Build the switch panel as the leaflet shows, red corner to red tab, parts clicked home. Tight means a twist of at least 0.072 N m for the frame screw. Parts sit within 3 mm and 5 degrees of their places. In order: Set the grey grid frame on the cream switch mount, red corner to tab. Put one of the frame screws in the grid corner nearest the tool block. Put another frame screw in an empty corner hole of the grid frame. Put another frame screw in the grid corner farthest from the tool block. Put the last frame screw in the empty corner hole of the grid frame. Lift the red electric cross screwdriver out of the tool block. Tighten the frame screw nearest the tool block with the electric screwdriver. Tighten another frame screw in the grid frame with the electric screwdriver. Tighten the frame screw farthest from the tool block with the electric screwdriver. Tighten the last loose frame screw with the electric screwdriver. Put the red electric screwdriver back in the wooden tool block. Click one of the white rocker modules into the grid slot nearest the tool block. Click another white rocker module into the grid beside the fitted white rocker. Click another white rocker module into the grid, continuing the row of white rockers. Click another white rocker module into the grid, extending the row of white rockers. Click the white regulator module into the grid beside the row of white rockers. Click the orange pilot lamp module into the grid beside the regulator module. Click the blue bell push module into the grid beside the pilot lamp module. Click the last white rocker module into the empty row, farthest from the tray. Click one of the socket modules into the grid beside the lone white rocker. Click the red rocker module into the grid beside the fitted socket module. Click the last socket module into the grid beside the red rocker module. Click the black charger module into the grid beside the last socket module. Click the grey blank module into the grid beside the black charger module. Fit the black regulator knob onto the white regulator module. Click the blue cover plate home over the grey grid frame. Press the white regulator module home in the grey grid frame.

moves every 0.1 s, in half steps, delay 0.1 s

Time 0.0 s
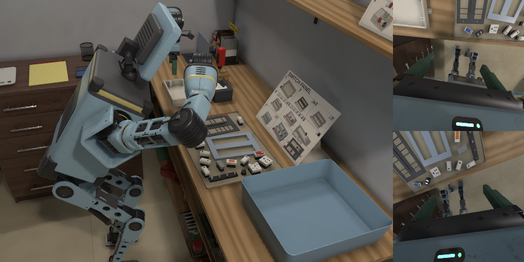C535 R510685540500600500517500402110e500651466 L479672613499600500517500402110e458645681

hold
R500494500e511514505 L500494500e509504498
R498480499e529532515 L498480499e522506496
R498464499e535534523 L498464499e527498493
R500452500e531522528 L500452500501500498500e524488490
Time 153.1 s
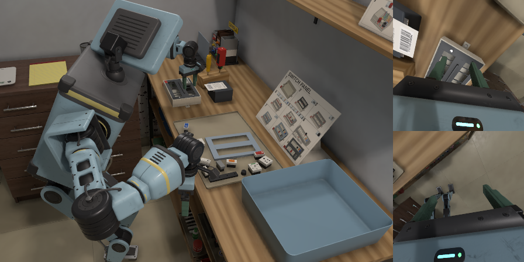C535 R500709446499600501496501400110e446664391 L499727665500600500421500439054e423670679

L520502373498462501500
L521502374498462501500
L521502374497464499500e588502487
L520502373497464499500e592498479
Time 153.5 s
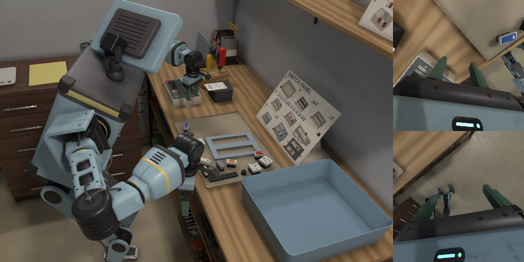C535 R500709446500600501496501400110e446664391 L502727637500600500441500419054e437672677

L520500373499462498500e601504468
L518502374498462501500e606508457
L520500376497462499500e607506447
L520502376497464499500e604504439
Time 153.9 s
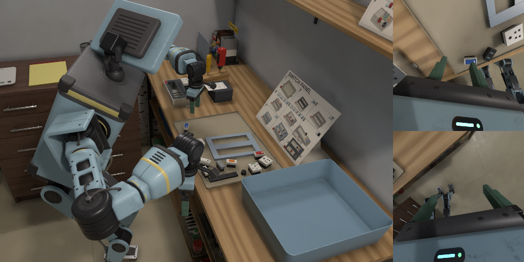C535 R500708446500600501496501400110e446663391 L506727609500600500465500406054e459673670

L518500374497464499500e604504425
L518500374498462501500e598504417
L518502374498462501500e591504407
L520502376497464499500e581504399
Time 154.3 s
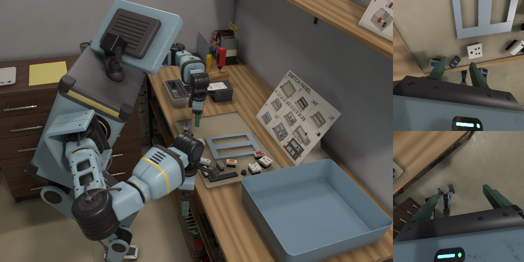C535 R500709446500600501496501400110e446664391 L510727582500600500493500400054e482674653

L520500376499464498500e572504396
L518500377500462500500e563504390
L520502376498462501500e552502385
L520506376497464499500e541504385
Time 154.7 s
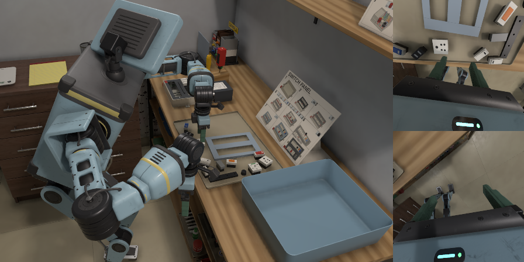C535 R500709446499600501496501400110e446664391 L514727554499600501521501402054e498674629

L516518385499470498500e530510390
L513530402499476498500e518516406
L511542434499484498500
L507550464
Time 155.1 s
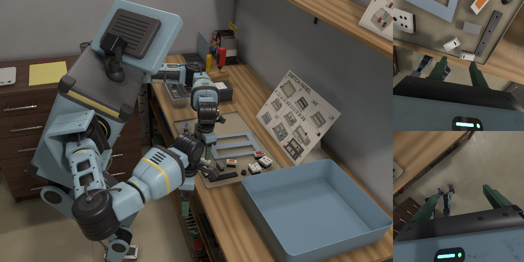C535 R500709446499600501496501400110e446664391 L517731529500600500543501410054e505676605

L505544487
L503530498
L501516502
hold
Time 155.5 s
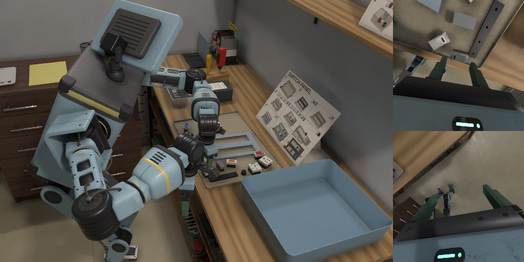C535 R500709446500600501496501400110e446664391 L518740524500600500546500411054e505682599

hold
hold
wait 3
L503506501500504500500
L507514500500506500500
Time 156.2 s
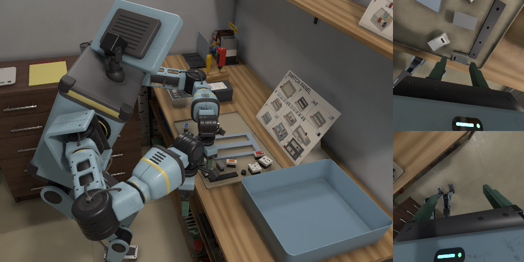C535 R500709446500600501496501400110e446664391 L518741524500600500546500411054e505682600

L504524499
L502528499500502500500
L500522500
L500512500
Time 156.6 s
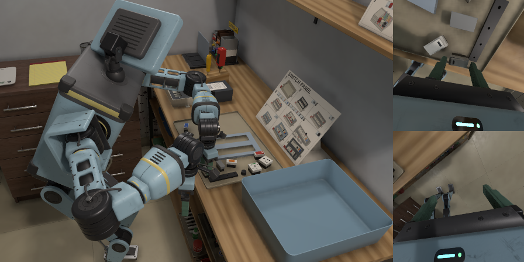C535 R500709446500600501496501400110e446664391 L519745524500600500543500410054e505684599

hold
hold
L500500500500500500460
L500500500500500500460
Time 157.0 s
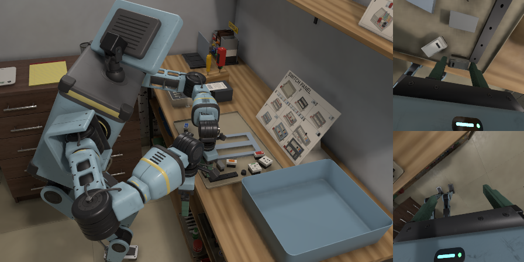C535 R500709446500600501496501400110e446664391 L519747524500600500543500410054e504685599

L500500500500500500460
L500500500500500500490
L500500500500500500490
L500500500500500500490
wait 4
L500488500
L500472500
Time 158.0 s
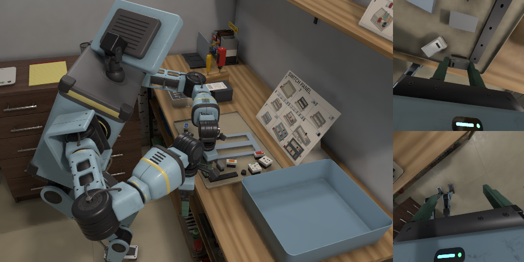C535 R500709446500600501496501400110e446664391 L519747524500600500543500410044e504685599

L500450500e504468502
L501436504e504460507
L497434521500502500500e501464523
L493444543501508502500e498470543
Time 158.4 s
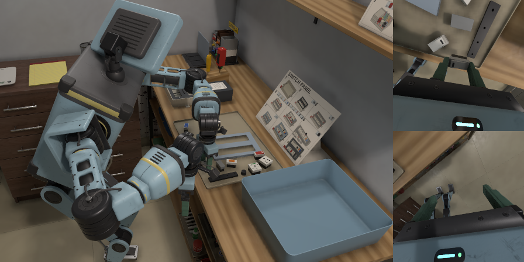C535 R500709446500600501496501400110e446664391 L519737524500600500543500410044e505679600

L490456574501518502500e491476572
L486468604500528500500e479484601
L483478621500534500500e466488617
L480488627501536502500e454494621
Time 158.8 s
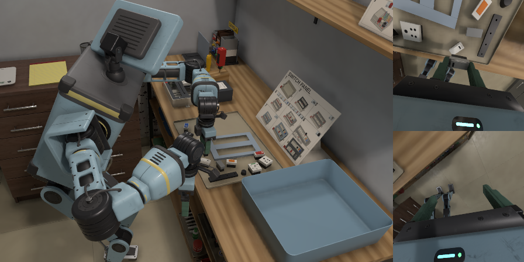C535 R500709446500600501496501400110e446664391 L517727540500600499530499405044e503674616

L478492628501536502500e445496615
L480494627503538501500e435498611
L481494629503538501500e425496604
L479494630501538502500e413496600
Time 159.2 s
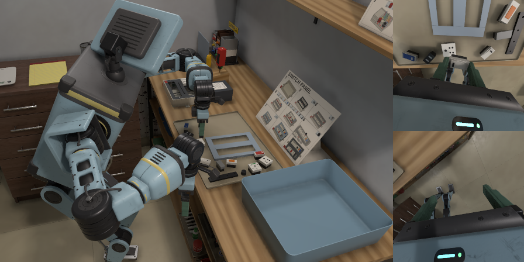C535 R500709446499600501496501400110e446664391 L513724568500600499503499400044e491673642

L480494627500538500500e403496595
L480494627502538499500e397496584
L481494629503536501500e396496571
L481492629503536501500
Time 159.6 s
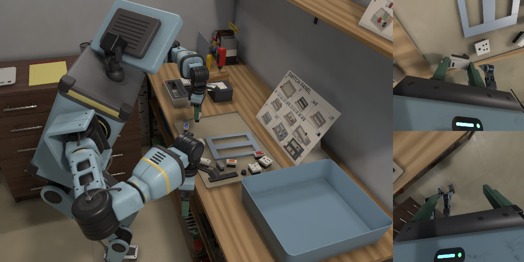C535 R500709446499600501496501400110e446664391 L509723596500600499474499404044e470672663

L481492629503538501500
L478494628503538501500
L480494627501538502500
L480492627501538502500
